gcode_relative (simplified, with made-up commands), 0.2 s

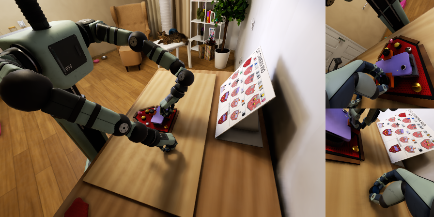R 580 -129 30, -1 1 -100, 77 64 0, 17, tips 13 23 104, 20 53 105, 5 53 105, -8 36 47. L 531 41 67, 0 0 -100, 78 63 0, 13, tips 10 -27 103, 21 -54 106, 5 -51 104, -8 -36 47. Base. Camera 743 -467 590, -32 68 -66, 94 33 -11

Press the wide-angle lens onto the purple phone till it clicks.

T1 G91 G1 X-0.4 Y-0.6 Z0.2 A0.0 B0.0 C0.0 S2.6
T2 G91 G1 X0.7 Y-1.0 Z0.5 A0.2 B-0.4 C-5.1 S0.5
T2 M100 (thumb) -1.2 0.9 1.6
T2 M100 (index) 0.4 -5.5 3.5
T2 M100 (middle) 0.3 -0.9 0.7
